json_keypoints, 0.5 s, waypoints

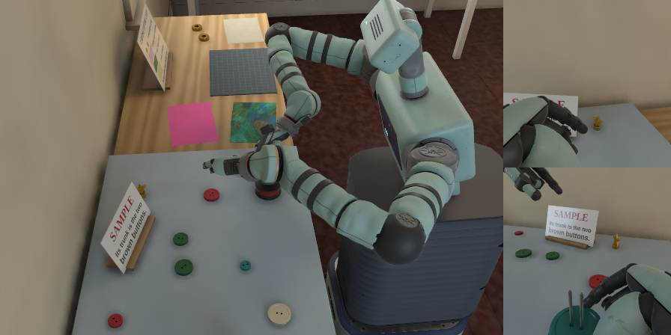R 476 52 74, 5 70 -72, 100 -8 0, 31, tips 13 8 105, 13 66 105, 5 38 53. L 593 141 182, 8 -74 -67, -99 -11 0, 47, tips 13 2 105, 12 -80 105, 5 -36 62. Base. Camera 579 1052 994, -4 -74 -67, -100 7 -1
{"right": {"points": [470.1, -31.8, 160.4, 450.9, 53.5, 74.4, 501.8, 49.7, 74.4], "thumb": [12.8, 8.3, 104.6], "index": [13.4, 66.1, 105.4], "middle": [5.2, 37.7, 52.9]}, "left": {"points": [582.8, 229.3, 262.1, 559.1, 136.9, 181.9, 626.1, 144.4, 181.8], "thumb": [13.0, 1.8, 104.6], "index": [12.4, -80.1, 105.4], "middle": [5.3, -36.4, 61.9]}, "base": [0.0, 0.0, 0.000]}

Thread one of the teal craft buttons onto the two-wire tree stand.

{"right": {"points": [470.3, -31.2, 156.8, 450.6, 54.1, 70.7, 502.4, 50.2, 70.7], "thumb": [12.9, 7.0, 104.5], "index": [13.5, 67.3, 105.4], "middle": [5.2, 37.2, 53.6]}, "left": {"points": [582.9, 229.4, 262.1, 559.1, 137.0, 181.8, 626.2, 144.5, 181.7], "thumb": [13.0, 1.4, 104.6], "index": [12.4, -80.0, 105.4], "middle": [5.4, -36.4, 62.0]}, "base": [0.0, -0.1, 0.000]}
